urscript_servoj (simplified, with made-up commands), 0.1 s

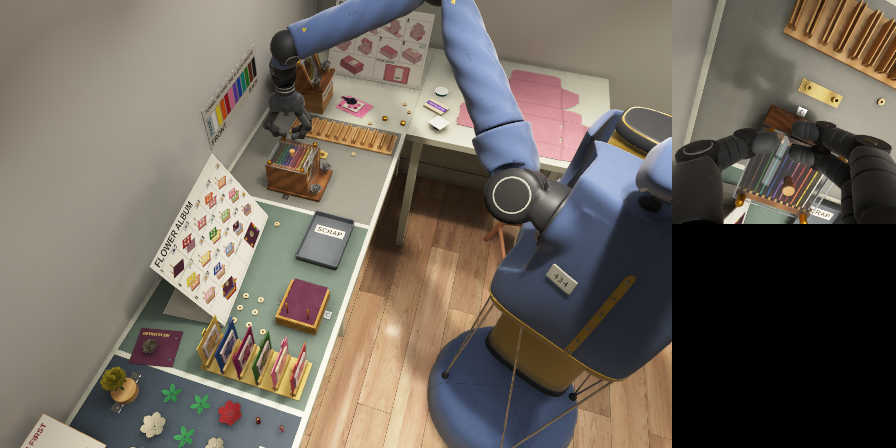R joints 38 133 -72 98 -61 29 -67, 138 -976 130, 0 0 -100, -72 70 0, 12, tips 0 -17 156, 15 18 161, -15 17 160. Torso joints 547. Base. Camera 927 -34 1204, -46 -42 -78, -68 73 1
servoj([0.6621, 2.3287, -1.2508, 1.7149, -1.0586, 0.5011, -1.1722])
rq_move(235)
set_thumb([0.000, -0.017, 0.156])
set_index([0.015, 0.018, 0.161])
set_middle([-0.015, 0.017, 0.160])
set_torso([0.547])
set_base([0.000, 0.000, 0.0000])

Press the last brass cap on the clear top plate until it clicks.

servoj([0.6643, 2.3166, -1.2646, 1.7132, -1.0518, 0.4937, -1.1698])
rq_move(232)
set_thumb([0.000, -0.020, 0.159])
set_middle([-0.015, 0.016, 0.160])
set_base([0.000, 0.000, -0.0001])
